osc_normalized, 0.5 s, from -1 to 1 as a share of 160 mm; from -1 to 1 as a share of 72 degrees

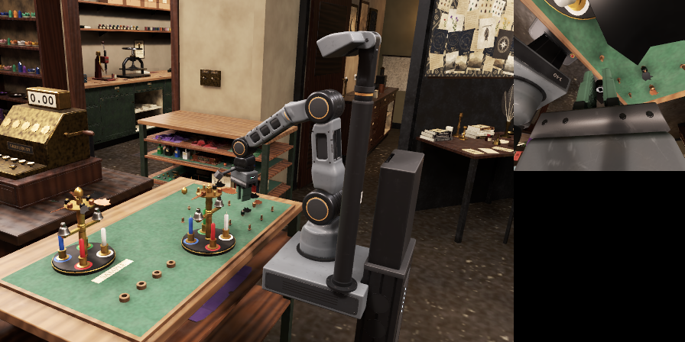R 375 -41 158, -1 -1 -100, 91 -43 0, 13. Base. Camera -301 1276 731, 41 -86 -30, -90 -44 4

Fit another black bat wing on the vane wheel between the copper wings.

[0.059, 0.289, 0.472, -0.004, 0.008, -0.577, 1.00, 0.000, 0.000, 0.000]
